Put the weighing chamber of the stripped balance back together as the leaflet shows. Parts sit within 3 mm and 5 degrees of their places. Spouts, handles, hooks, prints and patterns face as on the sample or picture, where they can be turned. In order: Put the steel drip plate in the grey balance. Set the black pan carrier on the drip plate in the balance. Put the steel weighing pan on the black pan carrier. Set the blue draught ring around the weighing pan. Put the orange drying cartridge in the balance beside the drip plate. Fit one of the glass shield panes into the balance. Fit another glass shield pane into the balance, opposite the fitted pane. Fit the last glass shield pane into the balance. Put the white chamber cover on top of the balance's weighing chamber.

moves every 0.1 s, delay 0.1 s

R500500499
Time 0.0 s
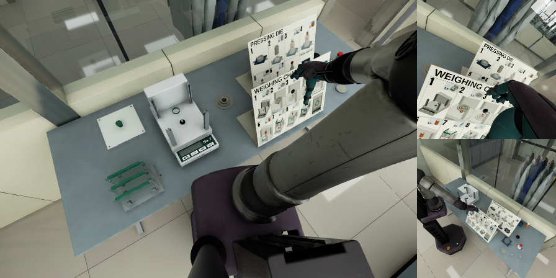C565 R581637363500600500484500599096t515488623i521606624m504606625r487607622l472604602e552531278

hold
Ri501500500r500489501l500498501
Ri502500500m501500500r500458494l502476507
Rm502500500r502436467l506446496
Rm502500500r503448447l507438468
Ri501500500r502475456l504461454
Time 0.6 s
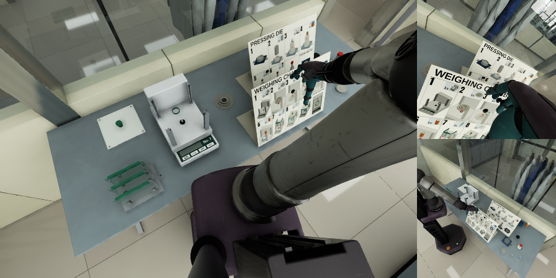C565 R581637363500600500484500599096t515488623i523605624m505606625r488564615l474579609e552531278

Rl502488462
hold
Rt500501500i500499500m500499500r500501495l501500494
R498494501t500512501i500485501m500488500
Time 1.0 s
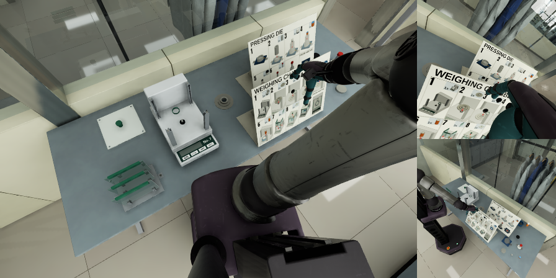C565 R581637363500600500484500599096t515488623i524605624m506606625r490539571l479539562e552531278

R496486503i500485501l500500499
R485483510500501500500t500515501i500487500m500488500
R471488520500503500500t500513500i500489500m500488500
R456497530500507500500t500513500i500489500m500488500
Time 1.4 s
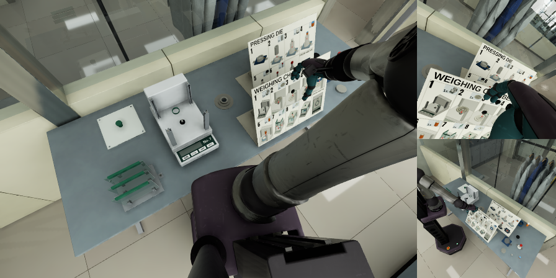C565 R580634364500600500484500599077t515500624i524590625m506594625r490540567l479539560e549530277

R447505537500511500500t500506500i500495500m500488500
R446509538500514500500t500505500i500496500m500495500
R448510536501516500500t500500501i500499500m501500500
R452510533501516500500t501514499i500492500m500495499r500500498l500500499e488502524
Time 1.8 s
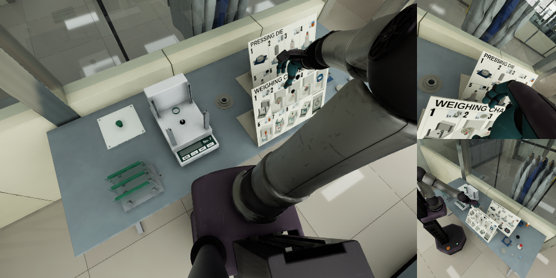C565 R565634374500600499494501600055t515511624i524581625m506581625r490540567l479539560e547530281

R455510531501516500500t500504500i500498500m500497500r500500499e484503527
R458511529501515500500t501520497i499490499m500488498r500500498l500500498e479504529
R460512528501516500500t499495500i500503500m500501500r500500501l501500501e472505531
R460516528501517500500e466507534
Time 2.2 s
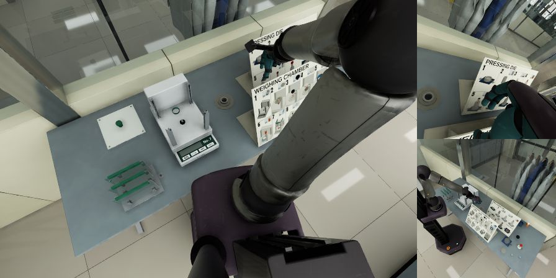C565 R551638384500600499511501599041t515521624i523576625m506577625r490540565l478539559e542531289

R459522528501518500500r500500501
R459529528501519500500t500495500
R459539528501521500500
R461548527502523500500
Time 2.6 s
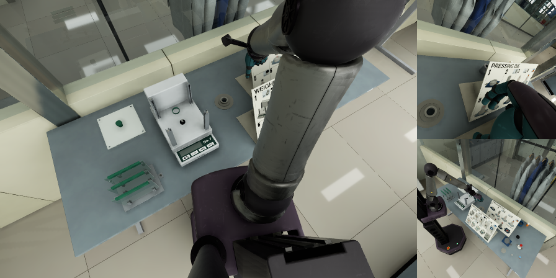C565 R539645393500600499530501595049t515515624i524579625m506579625r490540566l479539560e530534301

R465556524502523499500
R471561520502523499500
R477565515501521499500
R483569512501520500500
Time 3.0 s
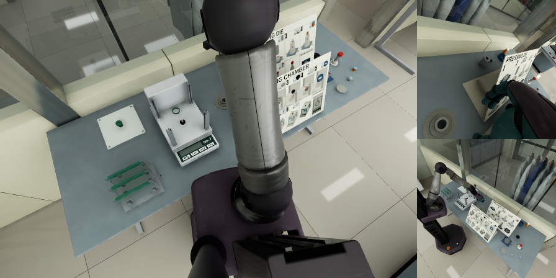C565 R527662401500600499553501585050t515514624i524579625m506579625r490540566l479539560e508546316

R488571508501518500500e455561536
R492572505501514500500e463561532
R495569503500509500500e470559527
R497562501e476554522
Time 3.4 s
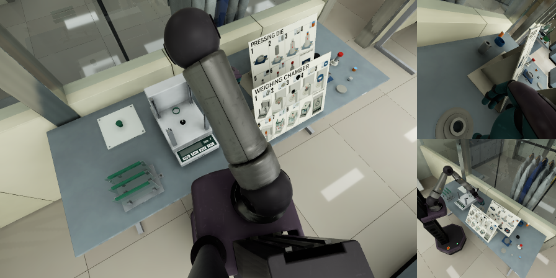C565 R523684405500600500569500573050t515514624i524579625m506579625r490540566l479539560e492565328

R499548500e482544516
R501534499e488531510
R501519499e493518505
Re497509503
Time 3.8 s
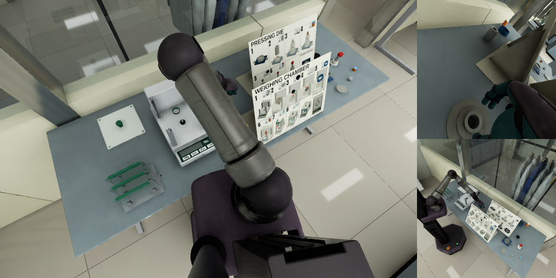C565 R522701405500600500571500570050t515514624i524579625m506579625r490540566l479539560e486580333

hold
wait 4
R502499499
R502499498
hold
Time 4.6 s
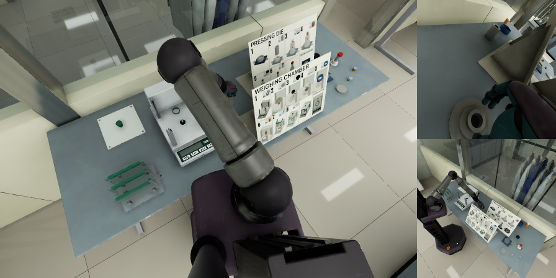C565 R521704405500600500571500570050t515514624i524579625m506579625r490540566l479539560e485582334

hold
R501499499
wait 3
R501502500
R502504501
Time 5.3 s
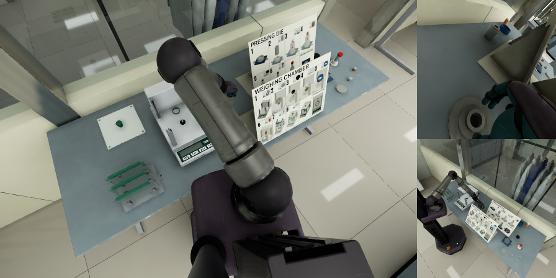C565 R522704405500600500571500570050t515514624i524579625m506579625r490540566l479539560e485582334

R502506501
R501507501
R501507500
R501506500
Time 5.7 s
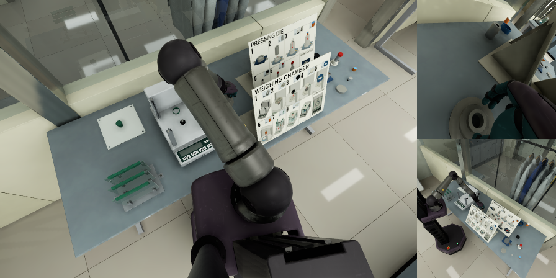C565 R522706406500600500571500570050t515514624i524579625m506579625r490540566l479539560e484583335

R501506500
R501507500
R501507499
R501507499
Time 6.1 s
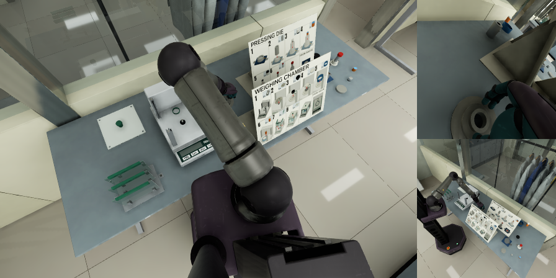C565 R522708406500600500571500570050t515514624i524579625m506579625r490540566l479539560e484585335

R501506499
R501506499
hold
hold
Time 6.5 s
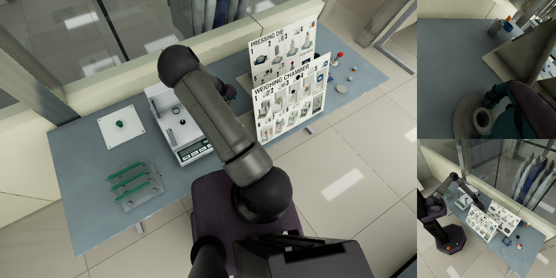C565 R522710406500600500571500570050t515514624i524579625m506579625r490540566l479539560e483588336

hold
Rt500505500i500496500m500497501
Rt500506500i500495500m500496501
Ri500495500
Rt501500500i500495500m500495500
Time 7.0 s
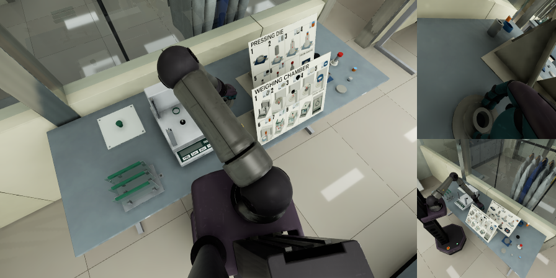C565 R522710406500600500571500570046t515516624i524576626m506578625r490540566l479539560e483588336

Ri500499500m500495500
Rm500495500
Rm500495500
Rt500501500m500495500
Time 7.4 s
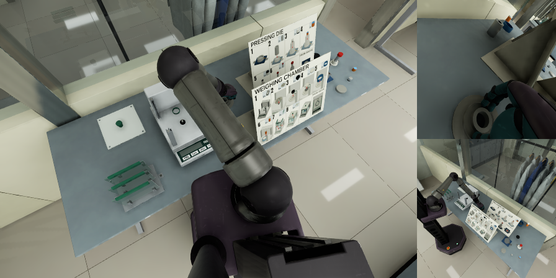C565 R522710406500600500571500570043t515516624i524575626m506573625r490540566l479539560e483588336

Rm500496500
Rm500499500
Rt500507499i500496499m500498499r500500499l500500499
Rt500510499i500494499m500497499r500500497l500500498
Rt500508499i500495499l500500497
Rr500500497
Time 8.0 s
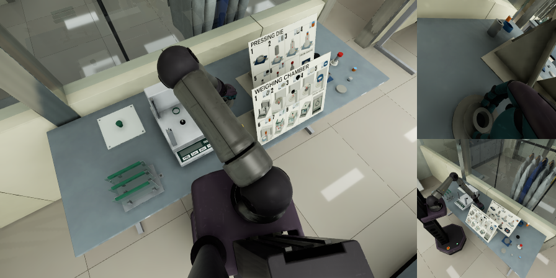C565 R522710406500600500571500570041t515516624i524575625m506570625r490540565l479539559e483588336

Rr500501497l500501498
hold
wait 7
R501500499
R501499499
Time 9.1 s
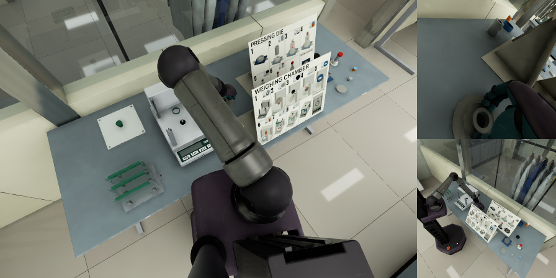C565 R522710406500600500571500570041t515516624i524575625m506569625r490541561l478540556e483588336

hold
hold
Rt501508499i499497500m500496499r500500499l500500499
Rt501509499i499497500m500495499r500501498l500500498
Rt501510499i499496500m500494499r500501497
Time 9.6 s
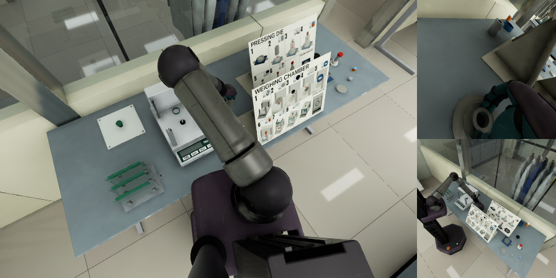C565 R522710406500600500571500570037t515519624i524571625m506569625r490541561l478540556e483588336

Rt501512498i500495499m500493498l501501498
Rt500512498r500501497l501501498
Rt500513498i500495499m500492498
R501498500
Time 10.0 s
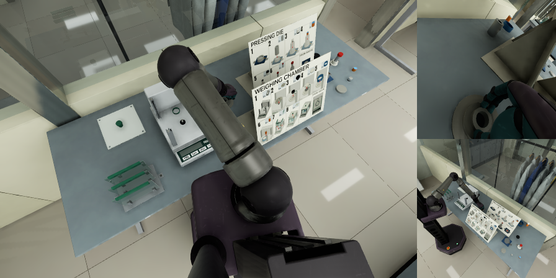C565 R522710406500600500571500570035t515519624i524570625m506569625r490542558l479541553e483588336

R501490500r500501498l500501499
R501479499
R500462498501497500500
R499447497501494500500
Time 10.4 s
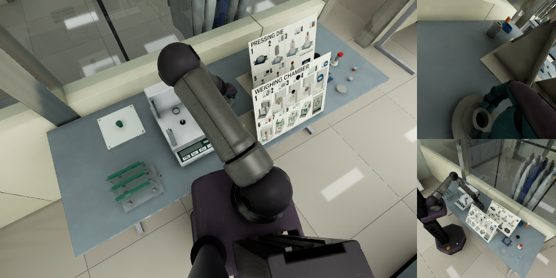C565 R522707406500600500571500570035t515519624i524570625m507569625r490543556l478542551e484586335

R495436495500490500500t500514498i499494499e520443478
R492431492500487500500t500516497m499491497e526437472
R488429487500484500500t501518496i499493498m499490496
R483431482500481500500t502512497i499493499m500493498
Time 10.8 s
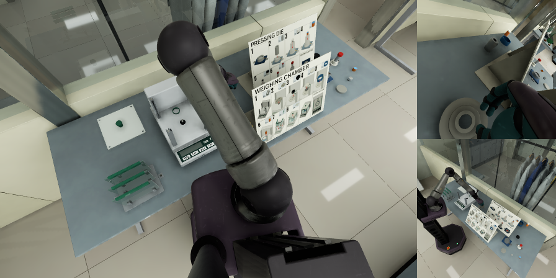C565 R520687404500600500563500577017t515531622i523565624m506562623r490543556l478542551e488569329

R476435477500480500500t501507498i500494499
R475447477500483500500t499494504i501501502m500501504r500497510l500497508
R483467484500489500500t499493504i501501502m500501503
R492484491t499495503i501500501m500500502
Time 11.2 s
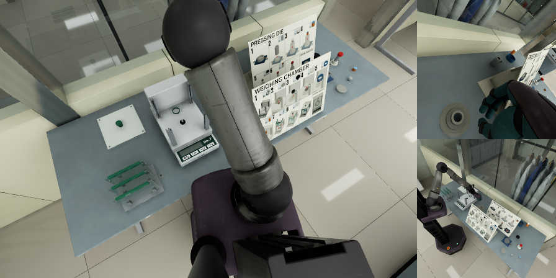C565 R513667398500600501547499589009t515535623i523561624m506558624r490541561l478540555e496551315

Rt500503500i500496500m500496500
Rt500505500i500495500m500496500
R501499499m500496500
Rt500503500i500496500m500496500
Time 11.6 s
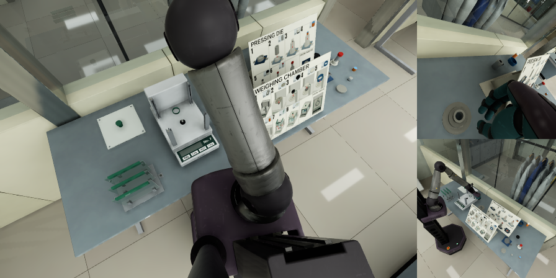C565 R511665397501600501544499590006t515536624i524558625m506555625r490540566l478539559e498548312

Rt500504500i500495500m500496500
R502503500t500490500i500510500m500513500
R503511503500501500500t500477500i500519500m500521500
R505523507500503500500t500477500m500522500
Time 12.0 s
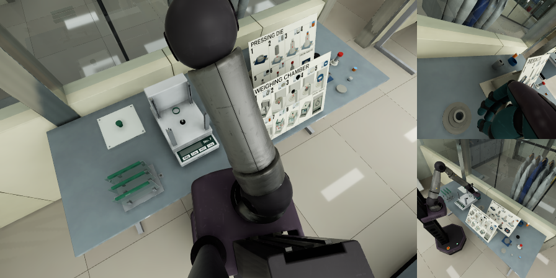C565 R511666397500600500544499590010t515534624i524559625m506558625r490540566l478539559e498548312

R507538512500509500500i500516500m500516500
R509551516500514500500
R510560520500519501500i500505500
R511564520500521501500
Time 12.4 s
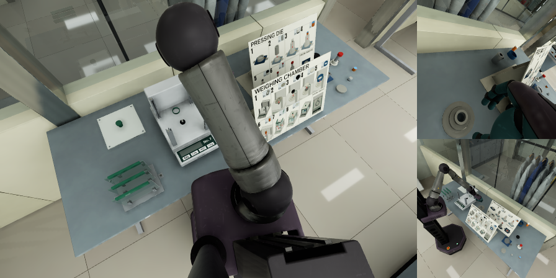C565 R513678401501600500553500585049t515515624i524579625m506578625r490540566l478539559e492556319

R510563518500520501500
R508558513500517500500
R505547508
R503533503
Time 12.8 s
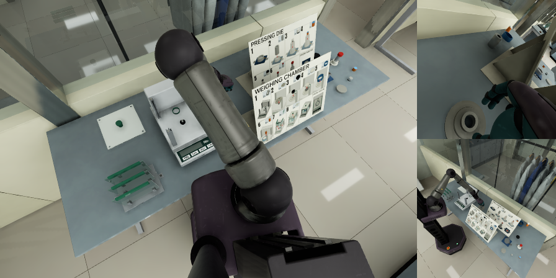C565 R516697407500600500569500572050t515514624i524579625m506579625r490540566l478539559e486575330

R503519501
R502508499
hold
R501500499
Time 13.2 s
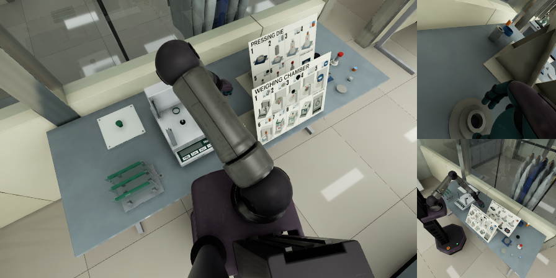C565 R517704408500600500571500570050t515514624i524579625m506579625r490540566l478539559e484583334

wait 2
R501500500
R501502500
R501505500
R501506500
R501507500
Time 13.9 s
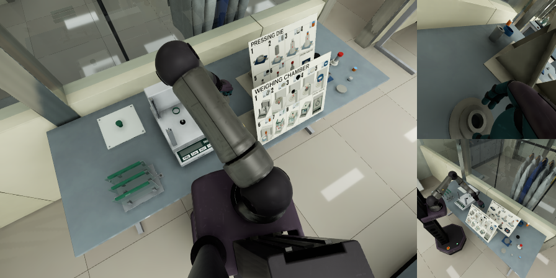C565 R516705408500600500571500570050t515514624i524579625m506579625r490540566l478539559e483584334

R501507499
R501507499
R501507499
R501507499
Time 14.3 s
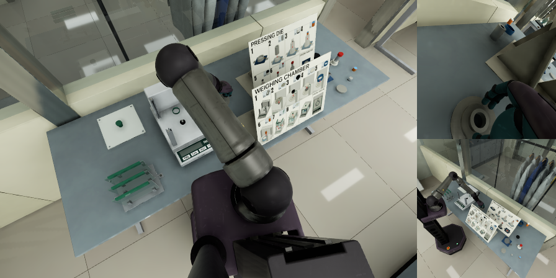C565 R517707408500600500571500570050t515514624i524579625m506579625r490540566l478539559e483586334

R501507500
R501507500
R501505499
hold
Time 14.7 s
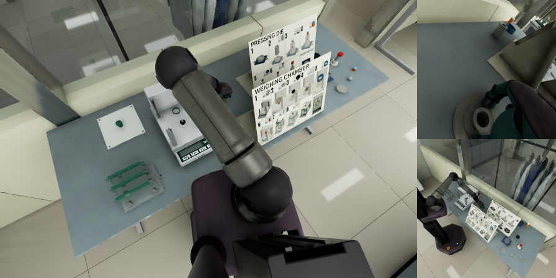C565 R516710408500600500571500570050t515514624i524579625m506579625r490540566l478539559e482588335

R501499499
Rm500501501
R501499499
hold
hold
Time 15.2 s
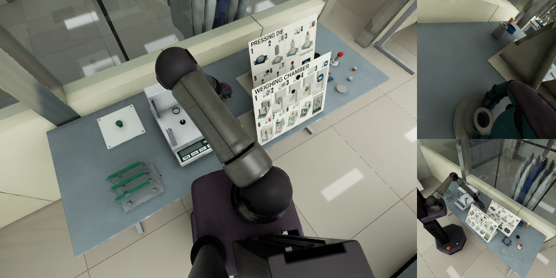C565 R516710408500600500571500570050t515514624i524579625m506579625r490540566l478539559e482588335

hold
Rt500505500i500495500m500495500
hold
Rt500505500i500495500m500495500
Rt500504500i500495500m500495500
Rt500499500i500499500m500495500
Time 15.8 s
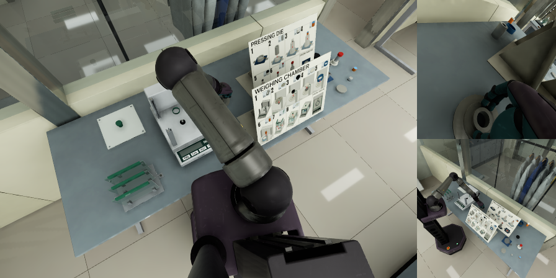C565 R517710408500600500571500570042t515518624i524575626m506574625r490540566l478539559e482588335

Rm500495500
Rm500495500
Rt500506499i499496499m500498499
Rt500511499i499494499m500498499r500500498l501500498
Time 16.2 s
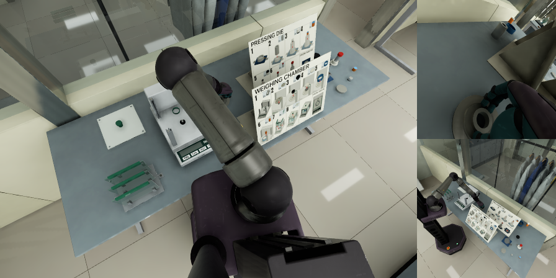C565 R517710408500600500571500570041t515516624i524575626m506569625r490540566l478539559e482588335

Rt500512498m500497498r500500497
Rt501511499i500496500m500495499l501500497
Rt501512498i500495499m500493498r500500497
Rt501513498m500492498r500500497l500500498
Rt501514498i499493499m500491498l500500498
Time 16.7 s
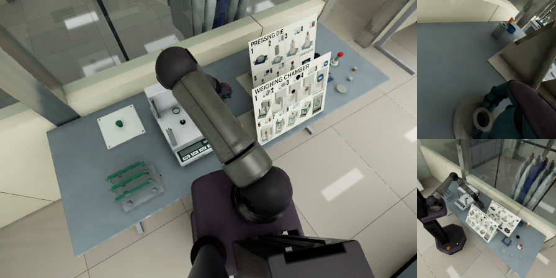C565 R516710408500600500571500570036t515520624i524571625m506571625r490540563l479539556e482588335

Rt501516497m499491497r500500497l500501498
hold
Rt501518496i499493498m499490497r500501497l501501498
R501497499
R501489499l500501498
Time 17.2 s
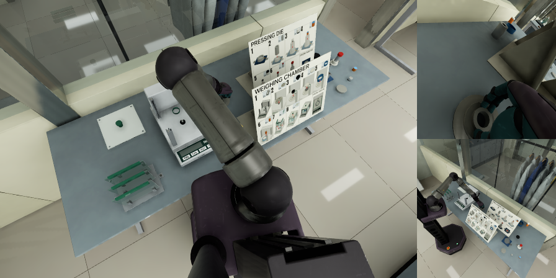C565 R516710408500600500571500570035t515520624i523570625m506570625r490541558l479540553e482588335

R501476499
R500460498r499501499
R499447497501499500500
R497438495500498500500
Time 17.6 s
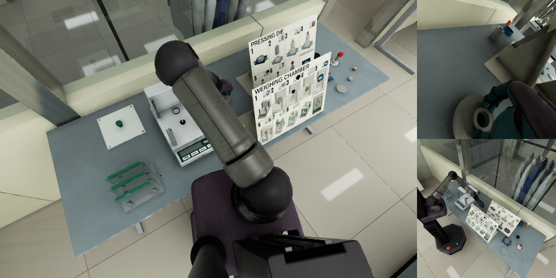C565 R516702408500600500571500570035t515520624i523570625m506570625r490542557l478541552e483583333

R495433493500497500500r500501499l500501499
R492431491500496501500
R489431487500496500500
R485433483500495500500e521449463
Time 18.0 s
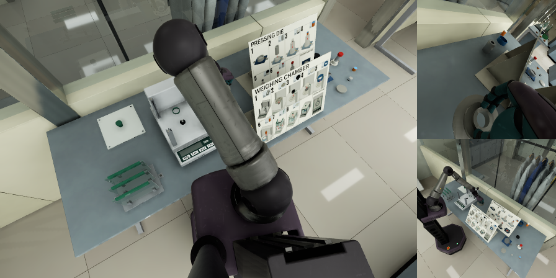C565 R514682406500600500569500572035t515520624i523570625m506570625r490542556l478542551e488567326

R480436478500495500500
R475441472500494500500
R469447467500494500500
R463455462499494500500t500517497
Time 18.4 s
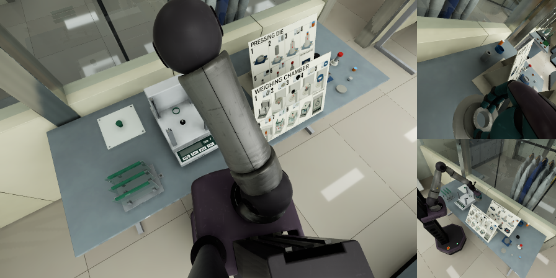C565 R507662399500600501565500576035t515520624i523570625m506570625r490542556l478542551e493551313

R459464458499494500500
R456475454499495500500
R454485452500495500500
R452495451500495500500
